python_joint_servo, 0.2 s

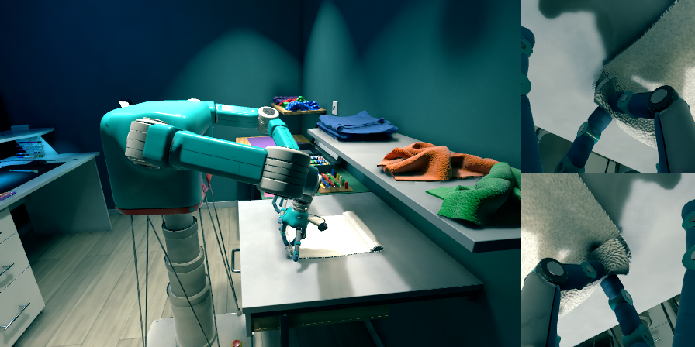R joints 77 41 -93 97 96 -72 -122, 379 -154 794, -28 0 -96, -95 -16 27, 1, tips 0 -14 122, 76 0 122, 0 0 123, -82 0 119. L joints 82 26 -96 86 -78 69 62, 382 64 793, -27 0 -96, 95 -15 -27, 0, tips 0 10 119, 75 0 122, 0 -4 117, -83 0 119. Torso joints 434. Base. Camera 267 -899 1298, 4 94 -33, 100 -5 -3
right.servo_j([1.337, 0.720, -1.624, 1.687, 1.682, -1.252, -2.125])
right.gripper.move(0.001)
right.move_thumb(0.000, -0.014, 0.122)
right.move_index(0.076, 0.000, 0.122)
right.move_middle(0.000, 0.000, 0.123)
right.move_ring(-0.082, 0.000, 0.119)
left.servo_j([1.435, 0.459, -1.678, 1.500, -1.368, 1.213, 1.084])
left.gripper.move(0.000)
left.move_thumb(0.000, 0.010, 0.119)
left.move_index(0.075, 0.000, 0.122)
left.move_middle(0.000, -0.004, 0.117)
left.move_ring(-0.083, 0.000, 0.119)
torso.move(0.434)
base.move(0.000, 0.000, 0.000)

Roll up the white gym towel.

right.servo_j([1.330, 0.678, -1.592, 1.541, 1.812, -1.350, -2.254])
right.gripper.move(0.000)
right.move_thumb(0.000, 0.012, 0.104)
right.move_index(0.076, 0.000, 0.121)
right.move_middle(0.000, -0.035, 0.084)
right.move_ring(-0.085, 0.000, 0.117)
left.servo_j([1.418, 0.423, -1.641, 1.352, -1.253, 1.318, 0.950])
left.move_thumb(0.000, -0.010, 0.105)
left.move_middle(0.000, 0.020, 0.096)
left.move_ring(-0.084, 0.000, 0.118)
